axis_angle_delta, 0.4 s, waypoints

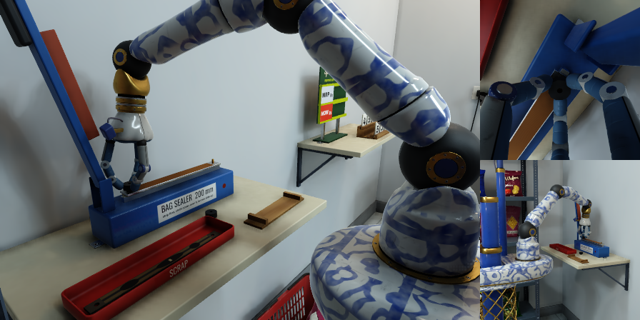R 583 224 959, 0 16 -99, 100 4 1, 20, tips 0 -19 146, 16 8 147, -16 9 145. Base. Camera -2 558 1194, 61 -74 -29, -77 -64 -1

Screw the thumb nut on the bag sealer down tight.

position: 0.0 -0.1 0.1; rotation: 0.38 -0.25 0.89 1.3; gripper: 0.8; thumb: 0.0 -0.1 0.0; index: 0.1 0.0 0.0; middle: 0.0 0.0 0.1
base: 0.0 0.0 0.0
